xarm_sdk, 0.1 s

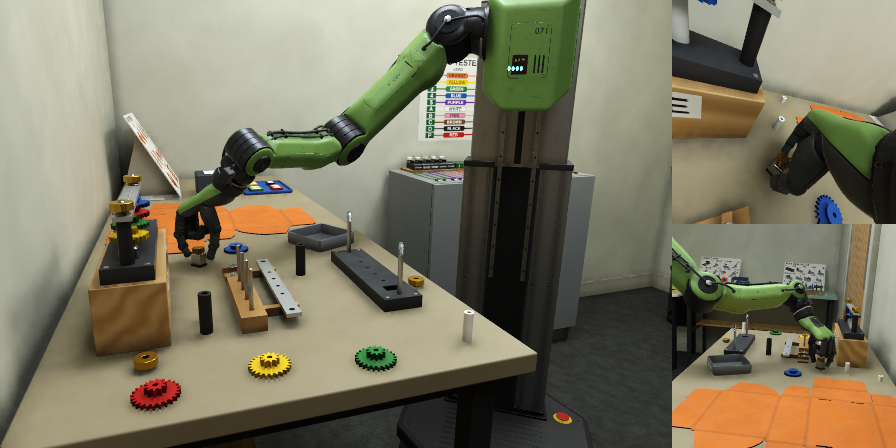R 502 -571 27, 5 0 -100, 4 -100 0, 22, tips 15 21 124, 15 72 125, 6 43 74, -10 40 66. Base. Camera 1266 -19 312, -91 -32 -24, -33 94 0
arm.set_servo_cartesian([502.4, -570.9, 27.2, 179.9, -2.9, 2.4])
arm.set_gripper_position(191)
arm.move_thumb(14.8, 21.1, 124.4)
arm.move_index(15.1, 72.1, 124.9)
arm.move_middle(6.1, 43.4, 74.4)
arm.move_ring(-10.1, 40.0, 66.5)
base.move(0.0, 0.0, 0.0)

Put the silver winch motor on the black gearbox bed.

arm.set_servo_cartesian([502.5, -570.8, 27.8, 180.0, -3.1, 2.3])
arm.set_gripper_position(162)
arm.move_thumb(14.8, 25.1, 124.4)
arm.move_index(15.1, 70.1, 124.9)
arm.move_middle(6.0, 43.3, 74.1)
arm.move_ring(-10.1, 40.4, 66.3)
